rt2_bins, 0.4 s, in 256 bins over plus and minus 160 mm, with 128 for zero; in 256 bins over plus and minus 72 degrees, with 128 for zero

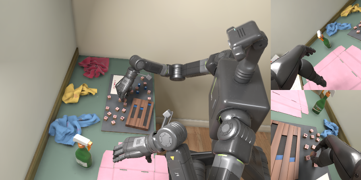R 516 -100 76, 0 -2 -100, 47 88 -2, 4, tips 15 33 124, 16 60 126, 7 44 65, -9 41 58, -21 40 52. L 377 349 276, 0 0 -100, -100 0 0, 96, tips 15 12 123, 21 -106 124, 4 -106 125, -13 -107 122, -28 -104 102. Base. Camera 337 762 1014, 10 -71 -70, -97 -22 8

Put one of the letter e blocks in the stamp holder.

0 62 178 128 128 127 66 255 129 128 128 128 128 128 128 129 126 127 128 127 128 129 127 128 128 128 128 128 128 0 128 128 128 128 128 128 128 128 128 128 128 128 128 128 128 128 128 128
